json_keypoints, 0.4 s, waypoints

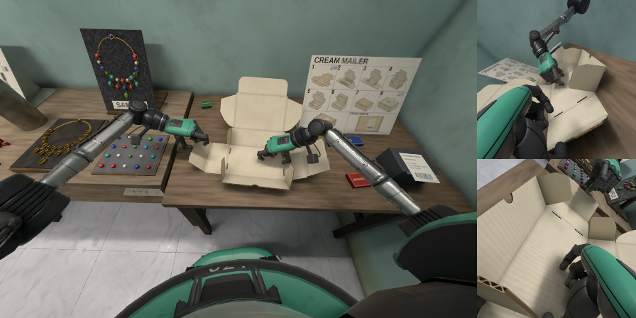R 458 -187 5, 2 1 -100, 30 95 2, 47, tips 14 2 110, 15 84 113, 7 44 74, -10 40 66, -21 39 59. L 515 89 61, -7 -39 -92, 16 91 -39, 30, tips 15 -16 107, 16 -78 108, 6 -43 74, -10 -40 66, -21 -39 60. Base. Head -7 49. Camera 117 -6 526, 58 -8 -81, -12 -99 1
{"right": {"points": [455.5, -188.8, 124.6, 448.3, -218.9, 3.9, 468.3, -155.4, 5.3], "thumb": [14.3, 2.4, 110.4], "index": [14.6, 84.3, 112.9], "middle": [6.6, 43.6, 74.1], "ring": [-10.0, 40.3, 65.9], "little": [-21.0, 38.6, 59.3]}, "left": {"points": [523.1, 135.6, 171.6, 519.0, 111.8, 51.4, 511.0, 66.4, 71.1], "thumb": [15.2, -15.7, 106.8], "index": [16.2, -78.2, 107.9], "middle": [6.2, -43.4, 74.5], "ring": [-10.3, -39.9, 66.0], "little": [-21.4, -39.3, 59.7]}, "base": [0.0, 0.0, 0.000], "head": [-0.117, 0.850]}

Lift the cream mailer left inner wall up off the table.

{"right": {"points": [455.6, -189.6, 105.3, 445.7, -220.4, -15.3, 466.3, -154.6, -14.1], "thumb": [16.3, 2.1, 112.1], "index": [14.6, 85.3, 114.9], "middle": [6.6, 44.1, 73.7], "ring": [-10.1, 40.2, 65.6], "little": [-20.7, 38.7, 59.3]}, "left": {"points": [524.4, 129.9, 175.5, 518.7, 103.6, 56.2, 511.1, 60.9, 75.4], "thumb": [14.6, -17.4, 105.5], "index": [15.3, -77.9, 107.8], "middle": [6.2, -43.6, 73.4], "ring": [-10.4, -40.0, 66.0], "little": [-21.0, -39.8, 59.5]}, "base": [-0.1, -0.2, -0.001], "head": [-0.118, 0.849]}
